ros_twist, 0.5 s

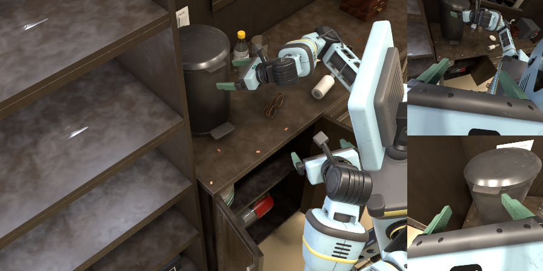R 537 -349 748, 85 -36 -38, -38 -92 1, 110. L 294 86 901, 15 -84 -53, -96 -26 14, 110. Camera 457 813 1812, 10 -64 -76, -99 -8 -6

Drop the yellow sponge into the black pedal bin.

right_twist: {linear: {x: -0.002, y: 0.003, z: -0.002}, angular: {x: 0.00, y: 0.00, z: 0.00}}
right_gripper: {position: 0.110}
left_twist: {linear: {x: 0.000, y: 0.000, z: 0.000}, angular: {x: 0.00, y: 0.00, z: 0.00}}
left_gripper: {position: 0.110}
